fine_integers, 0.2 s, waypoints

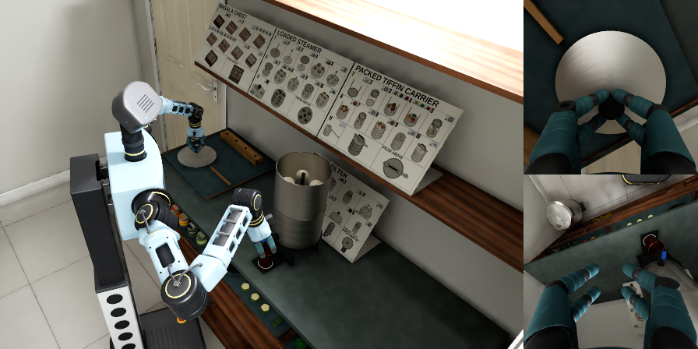R 383 -310 333, 29 0 -96, 1 100 0, 30, tips 19 -23 131, 19 23 131, -19 23 131, -19 -23 131. L 369 652 70, 0 0 -100, -94 34 0, 3, tips 20 10 128, 19 -10 130, -19 -13 130, -19 15 131. Base. Camera 33 -1117 1317, 29 73 -62, 94 -34 5
38257,-30951,33317,73,28429,-60,3024,1873,-2299,13094,1857,2345,13121,-1857,2292,13106,-1857,-2326,13109,36927,65230,7003,18007,-25705,-43,344,1977,960,12836,1857,-1004,12992,-1857,-1267,13007,-1857,1476,13056,0,0,0

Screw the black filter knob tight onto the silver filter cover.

38241,-30967,33318,75,28423,-57,3013,1818,-2357,13080,1857,2400,13104,-1857,2280,13109,-1857,-2344,13118,36899,65241,6468,18006,-25711,-41,0,1886,-37,12362,1857,1108,11858,-1857,896,11866,-1857,-807,11968,5,-7,2
